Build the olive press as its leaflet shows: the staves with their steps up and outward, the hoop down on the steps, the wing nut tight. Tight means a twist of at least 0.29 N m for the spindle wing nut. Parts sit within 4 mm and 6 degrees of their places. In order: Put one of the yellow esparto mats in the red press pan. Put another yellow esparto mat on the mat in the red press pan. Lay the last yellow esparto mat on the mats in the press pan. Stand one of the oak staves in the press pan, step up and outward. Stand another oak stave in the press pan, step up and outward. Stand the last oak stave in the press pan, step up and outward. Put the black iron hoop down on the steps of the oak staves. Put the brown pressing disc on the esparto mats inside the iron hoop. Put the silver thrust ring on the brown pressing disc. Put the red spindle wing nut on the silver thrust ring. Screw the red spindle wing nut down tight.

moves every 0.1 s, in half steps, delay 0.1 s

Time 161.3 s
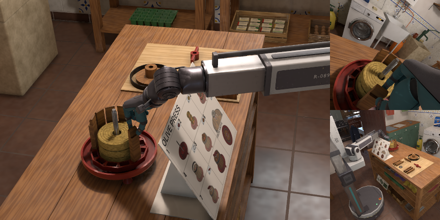C535 R469740567492600496429497570002t515532622i515564623m507534583r491531575l483531567e520692557

Rt500499500m500502504r500500502l500501502
Rr500500502l500501502
Rl500501502
R499490503l500501502
R499474503l500501502
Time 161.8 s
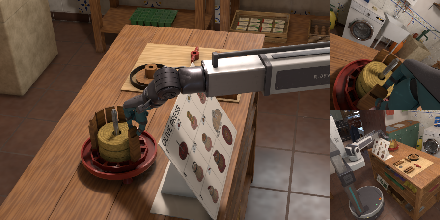C535 R469739567492600496429497570004t515531622i515564622m507536587r491531578l482532569e520692557

R502464517
R505468543500498500500
R511482578498496501500
R515502610498494501500
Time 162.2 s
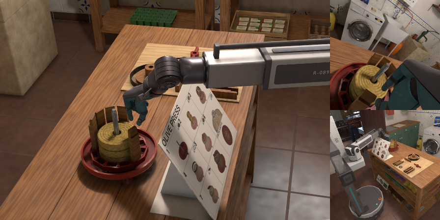C535 R470733576492600496428497569004t515531622i515564622m507536587r491532578l482532570e521687564

R516516630498490501500
R516524635498488501500
R518526634498486501500
R518524634498484501500
